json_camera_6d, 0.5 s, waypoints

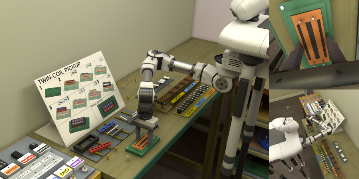R 41 223 1496, -3 89 46, -83 -27 48, 49. Base. Camera 910, 3 -89 -45
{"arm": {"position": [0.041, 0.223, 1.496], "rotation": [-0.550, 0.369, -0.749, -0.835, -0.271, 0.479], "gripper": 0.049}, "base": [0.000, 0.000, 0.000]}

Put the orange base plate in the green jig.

{"arm": {"position": [0.041, 0.227, 1.498], "rotation": [-0.550, 0.369, -0.750, -0.835, -0.271, 0.479], "gripper": 0.041}, "base": [-0.001, 0.000, 0.000]}
